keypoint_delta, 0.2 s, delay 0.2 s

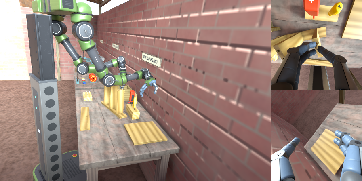R 130 424 1235, -15 58 -80, -85 35 40, 94, tips 0 -56 145, 12 55 147, -12 55 147. L -85 471 1483, 0 100 0, 33 0 -94, 2, tips 0 10 145, 12 -10 147, -12 -8 146. Base. Camera 745, 3 31 95, 100 -8 0

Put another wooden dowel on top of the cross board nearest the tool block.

R500500500504498498496502502t500499501i500500500m500500500 L500500501501500496498500504t500503500i500498500m500498500 B500500500
